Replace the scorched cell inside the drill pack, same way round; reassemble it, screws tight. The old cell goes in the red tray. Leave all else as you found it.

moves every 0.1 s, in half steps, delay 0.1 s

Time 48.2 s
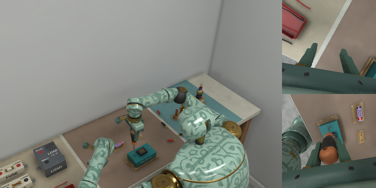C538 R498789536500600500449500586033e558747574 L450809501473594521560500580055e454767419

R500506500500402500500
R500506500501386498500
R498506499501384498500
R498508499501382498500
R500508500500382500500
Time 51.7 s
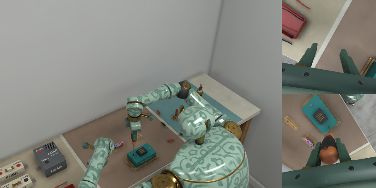C538 R498788536500600500496500400033e560737572 L450809502473594521560500580055e454767419

R500500500500614500500
R500500500502612501500
R501498498502612501500
R502498501500614500500
R502500501499614502500
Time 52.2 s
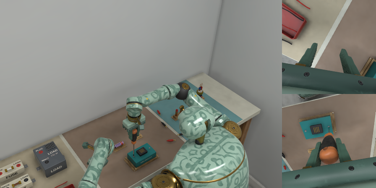C538 R498788536500600500410500456033e560739572 L450809501473594521560500580055e454767419

R502500501499614502500
R502498501500612500500
R500498500500612500500e495516502
R501498498500614500500
R503500499500606500500
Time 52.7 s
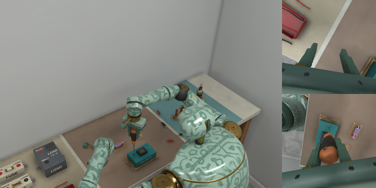C538 R498788536500600500419500559033e559743573 L450809501473594521560500580055e454767419

R503510499500564500500
R503518499500522500500
hold
R500508500
hold
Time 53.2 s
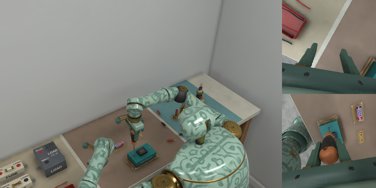C538 R498789536500600500449500586033e558745574 L450809501473594521560500580055e454767419

hold
R500508500500450500500
R500506500500402500500
R500506500500386500500
R500506500500384500500
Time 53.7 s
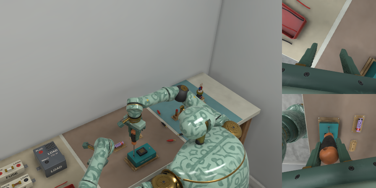C538 R498789536500600500411500545033e559743573 L450809501473594521560500580055e454767419

R500506500500382500500e500498500
R499506497501382498500
R499506497501384498500
R501506498500382500500
R503506499500382500500
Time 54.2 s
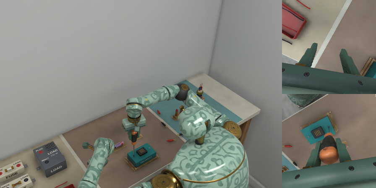C538 R498789535500600500419500441033e560740572 L450809501473594521560500580055e454767419

R500506500500384500500
R500506500500384500500
R501508498500382500500
R503508499500382500500
R502508501500382500500
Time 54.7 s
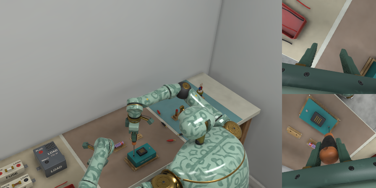C538 R498789535500600501515501401033e561737572 L450809501473594521560500580055e454767419

R500508500499382497500
R500508500499384497500
R502508501500384500500
R502508501500382500500
R502508501499382497500
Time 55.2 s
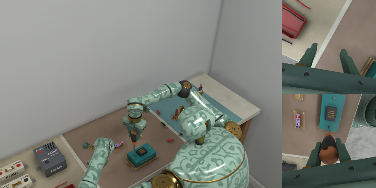C538 R499789536499600500595501468033e562735571 L450809501473594521560500580055e454767419

R500508500501384498500
R500508500501384498500
R502506501500392500500
R502498501498436499500
R500490500499492497500
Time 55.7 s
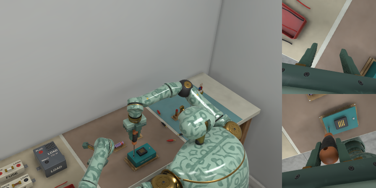C538 R499789536500600500583500556033e562733571 L450809501473594521560500580055e454767419

R501488498500550500500
R501492498502592501500e499504502
R503496499500610500500
R501500498499612502500
R501500498499612502500
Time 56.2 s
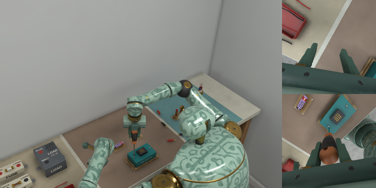C538 R498788536500600500598500480033e562734571 L450809501473594521560500580055e454767419

R501498498500614500500
R500498500500614500500
R498498499500612500500
R500498500500612500500
R501500498502614501500
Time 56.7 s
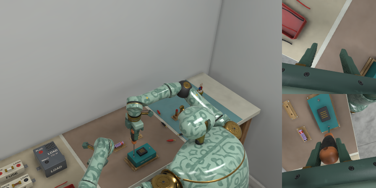C538 R498788536500600500528500404033e561735571 L450809501473594521560500580055e454767419

R501500498502614501500e498514505
R501498498500612500500
R500498500499612502500
R500500500500614500500
R500500500500614500500
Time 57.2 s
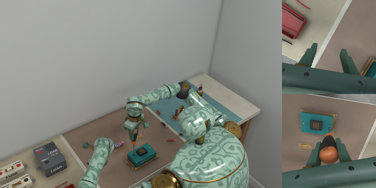C538 R498788536500600500428500430033e560738572 L450809501473594521560500580055e454767419

R500498500500614500500
R502498501500614500500
R502498501500612500500
R502500501500612500500
R502500501500614500500
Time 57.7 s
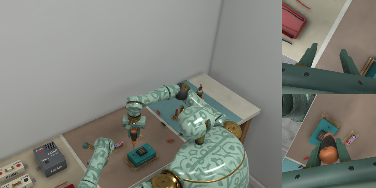C538 R498788536500600500405500530033e560741573 L450809501473594521560500580055e454767419

R502498501502614501500
R503500499500604500500e494520504
R503510499500564500500
R501516498500522500500
R501512498500504500500
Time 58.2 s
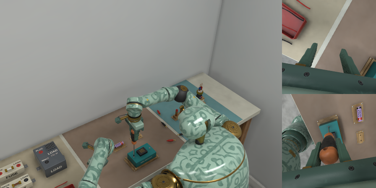C538 R498789536500600500449500586033e559745574 L450809501473594521560500580055e454767419

hold
hold
hold
R500506500500450500500
R500506500500402500500
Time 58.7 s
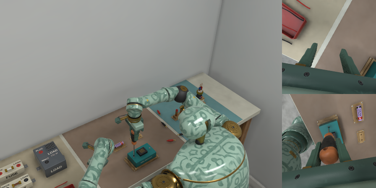C538 R498789536500600500437500578033e559744573 L450809501473594521560500580055e454767419

R500506500500386500500
R500506500500384500500
R500506500500382500500
R501506498500382500500
R501506498500382500500
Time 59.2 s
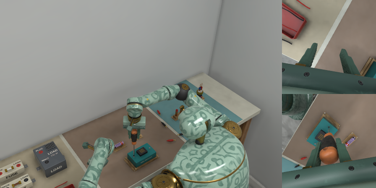C538 R498789536500600500402500481033e560740573 L450809501473594521560500580055e454767419

R499506497501382498500
R501506498501384498500
R501506498500384500500
R503506499500382500500
R503506499500382500500
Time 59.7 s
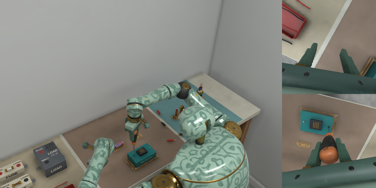C538 R498789535500600500472500404033e561737572 L450809501473594521560500580055e454767419

R502506501500384500500
R502506501501384498500
R502506501501382498500
R502506501501382498500
R502506501501384498500e501504503
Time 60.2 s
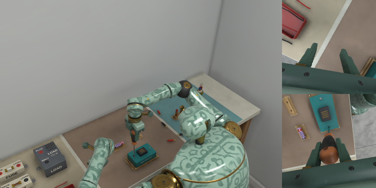C538 R498789535500600500573500431033e562734571 L450809501473594521560500580055e454767419

R502506501501384498500
R501506503501382498500
R501506503501382498500
R501506503501384498500
R502506501501390498500
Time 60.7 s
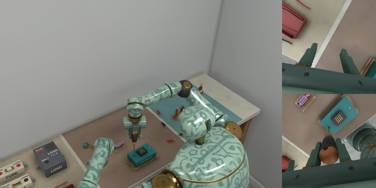C538 R499789536500600500594500533033e562734571 L450809501473594521560500580055e454767419

R500498500501422498500
R500490500500456500500
R500484500500472500500
R502482501500478500500
R502488501500486500500
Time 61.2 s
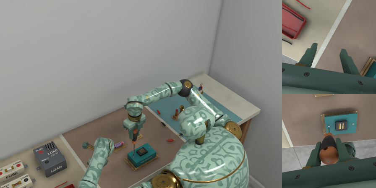C538 R498787536500600500570500571033e562732570 L450809501473594521560500580055e454767419

hold
R501498498
hold
hold
hold
R502496501500516500500
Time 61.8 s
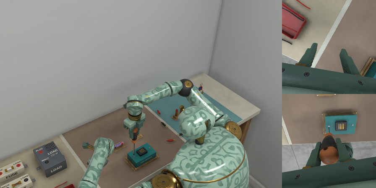C538 R498786536500600500568500573033e562731570 L450809501473594521560500580055e454767419

R502492501500534500500
R503488499500552500500
R503486499500568500500
R505490502500576500500
R511494505502578501500
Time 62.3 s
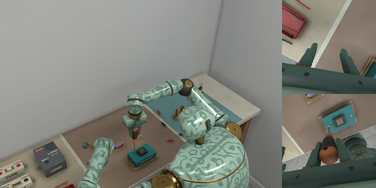C538 R499784536500600500596500528033e563730570 L450809501473594521560500580055e454767419

R515496507502578501500
R516496509499578502500
R516496509499578502500
R514498508500578500500
R514498508500578500500
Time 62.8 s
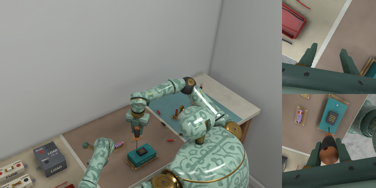C538 R503783539500600500589500455033e566730573 L450809502473594521560500580055e454767419

R515498507500578500500
R514498508500578500500e507510514
R514498508500578500500e507510514
R514498508500578500500
R514496508500580500500
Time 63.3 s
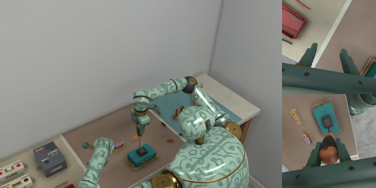C538 R506783541500600500535500406033e569732577 L450809502473594521560500580055e454767419

R514498508500578500500
R514498508500578500500
R513496510500578500500
R514496508500578500500
R514498508500578500500
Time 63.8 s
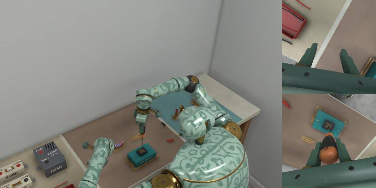C538 R510782544500600500461500408033e572732580 L450809501473594521560500580055e454767419

R515498511500578500500
R515498511500578500500
R514498508500578500500
R514498508500578500500
R516498509500578500500
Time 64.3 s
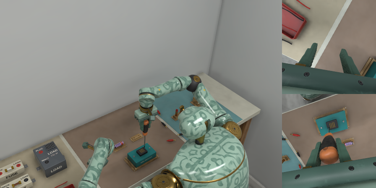C538 R513782547500600500409500459033e575734583 L450809501473594521560500580055e454767419

R515496511500578500500
R515496511500578500500
R514498508500578500500
R514500508500576500500
R514502508500574500500
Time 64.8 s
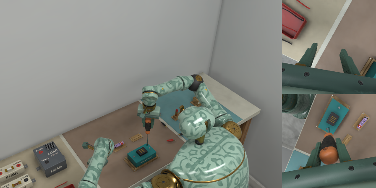C538 R517782550500600500405500532033e579736587 L450809501473594521560500580055e454767419

R512506508500574500500
R511508505500570500500
R511510505500560500500
R507510503500538500500
R504508502500518500500
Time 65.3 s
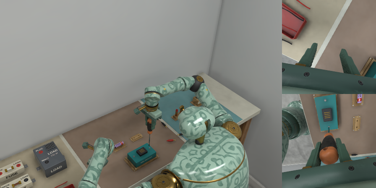C538 R520785552500600500438500578033e581739589 L450809501473594521560500580055e454767419

hold
hold
R501500498500500500500
hold
hold
R502502501
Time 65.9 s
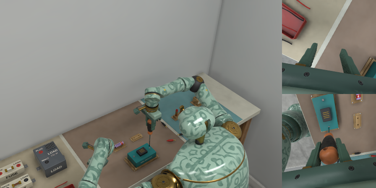C538 R520785552500600500440500580033e580740589 L450809501473594521560500580055e454767419

R504508502
R504514502
R504516502
R504516502
R502512501
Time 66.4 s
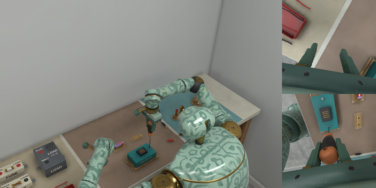C538 R520789552500600500440500580033e581742591 L450809501473594521560500580055e454767419

R500508500
R500508500
R500510500
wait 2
R500508500500452500500
R500508500500402500500
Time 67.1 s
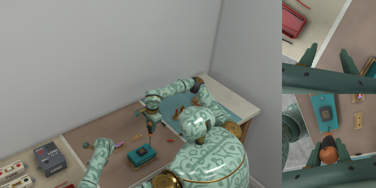C538 R520790552500600500436500577033e581742591 L450809501473594521560500580055e454767419

R501506498501386498500
R501506498501384498500
R501506498500384500500
R501506498500384500500
R501506498500384500500
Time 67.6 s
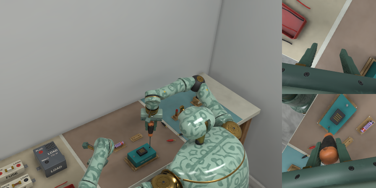C538 R520790552500600500402500481033e582738589 L450809501473594521560500580055e454767419

R501506498501384498500
R501504498500384500500
R503504499498384499500
R503504499498384499500
R503504499498384499500
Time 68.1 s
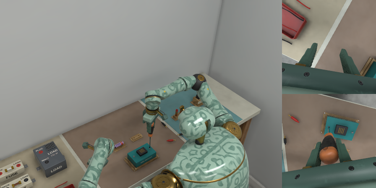C538 R520790552500600500472500404033e583735589 L450809501473594521560500580055e454767419

R503504499501384498500
R503504499500384500500
R503504499498384499500
R503504499499384497500
R503504499499384497500
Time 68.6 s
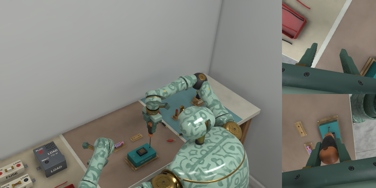C538 R521790552500600500573500432033e583733588 L450809501473594521560500580055e454767419

R504504502499384497500
R504504502499384497500
R502504501499386497500
R502504501499386497500
R502504501501392498500
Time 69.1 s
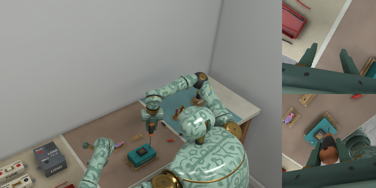C538 R521790552500600500594500533033e584732587 L450809501473594521560500580055e454767419

R503494499501438498500
R503486499501494498500
R503486499500550500500
R501494498500592500500
R501498498500610500500
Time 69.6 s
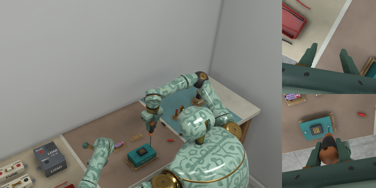C538 R521788552500600500590500543033e584731587 L450809501473594521560500580055e454767419

R501498498499614502500
R501498498499614502500
R501500498500612500500
R499500497500612500500
R499498497502614501500
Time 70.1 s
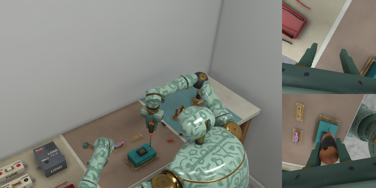C538 R521788552500600500581499441033e584732588 L450809501473594521560500580055e454767419

R501498498502614501500
R501500498500614500500
R498500499499614502500
R498498499500612500500
R500498500500612500500
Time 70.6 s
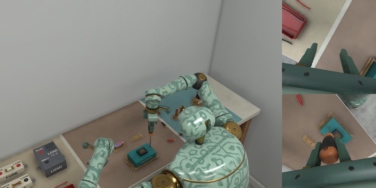C538 R520788552500600500485500401033e583734588 L450809501473594521560500580055e454767419

R500498500502614501500
R500500500502614501500
R500500500500612500500
R502498501500612500500
R501498503500614500500
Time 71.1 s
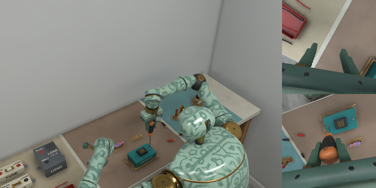C538 R520788552500600500406500467033e582736589 L450809501473594521560500580055e454767419

R500498500500614500500
R502498501500614500500
R502498501502612501500
R502502501500604500500
R503510499499566502500
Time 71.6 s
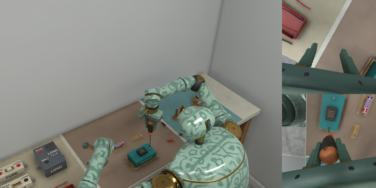C538 R520788552501600500426500567033e581740590 L450809501473594521560500580055e454767419

R501516498
R501512498
hold
hold
hold
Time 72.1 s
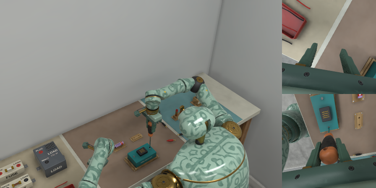C538 R520790552500600500440500580033e581741591 L450809501473594521560500580055e454767419

R500504500500452500500
R500506500501402498500
R500506500501386498500
R500506500500384500500
R500506500500382500500
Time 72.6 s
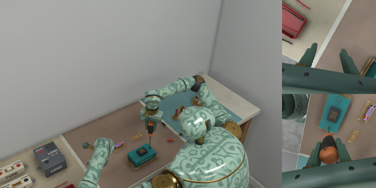C538 R520790552500600500401500514033e582739590 L450809501473594521560500580055e454767419

R501506498500382500500
R501506498500384500500
R501506498500384500500
R503506499500382500500
R503506499500382500500
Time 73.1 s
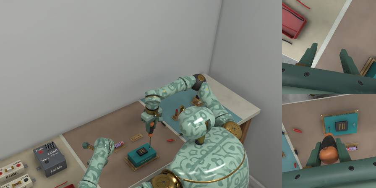C538 R520790552500600500443500418033e582736589 L450809501473594521560500580055e454767419

R503506499500384500500
R503506499500384500500
R502506501500382500500
R502506501498382499500
R502506501498384499500
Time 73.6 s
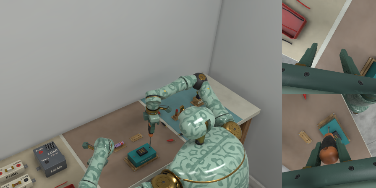C538 R521790552500600500547500411033e583734588 L450809501473594521560500580055e454767419

R502506501500384500500
R502506501500382500500
R502506501499382497500
R502506501499384497500
R502506501499384497500
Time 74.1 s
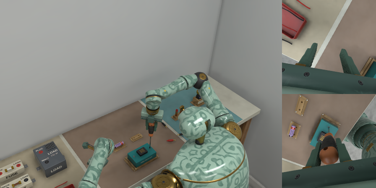C538 R521790552500600500600500500033e584732587 L450809501473594521560500580055e454767419

R502508501499382497500
R502506501499392497500
R502496501499438497500
R502488501498494499500
R503488499500550500500
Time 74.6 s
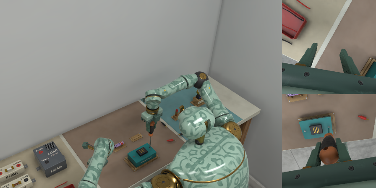C538 R521789552500600499578500563033e584731587 L450809502473594521560500580055e454767419

R503494497502592501500
R502498496500608500500
R499498497500612500500
R501498498500614500500
R501498498500614500500
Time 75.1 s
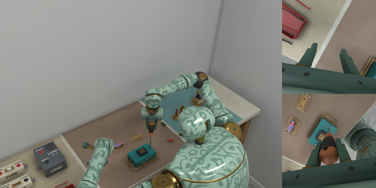C538 R521788552501600500595499469033e584732587 L450809501473594521560500580055e454767419

R501500498502614501500
R499500497502612501500
R499498497499612502500
R498498499499614502500
R500500500500614500500
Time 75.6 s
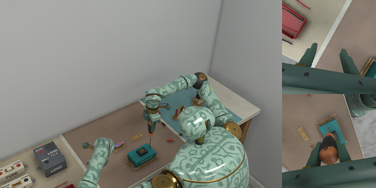C538 R521788552500600500517500402033e583733588 L450809501473594521560500580055e454767419

R500500500500614500500
R500498500502612501500
R500498500502612501500
R500498500500614500500
R500500500500614500500
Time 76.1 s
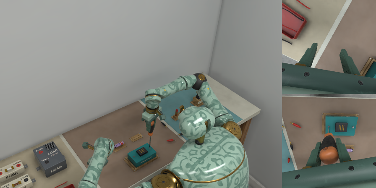C538 R520788552500600500421500438033e583735588 L450809501473594521560500580055e454767419

R500500500500612500500
R500498500500612500500
R502498501500614500500
R502500501500614500500
R502500501500614500500
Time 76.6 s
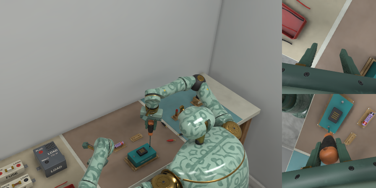C538 R520788552501600500409500541033e582738589 L450809501473594521560500580055e454767419

R502500501502606501500
R503508499500564500500
R503516499500522500500
R500512500
R500506500500500500500
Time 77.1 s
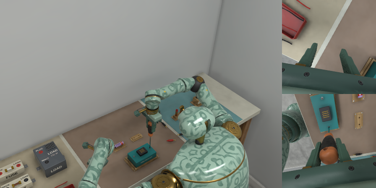C538 R520790552500600500440500580033e581740590 L450809501473594521560500580055e454767419

hold
hold
R500506500500450500500
R500506500500402500500
R501506498500386500500
R501506498500384500500
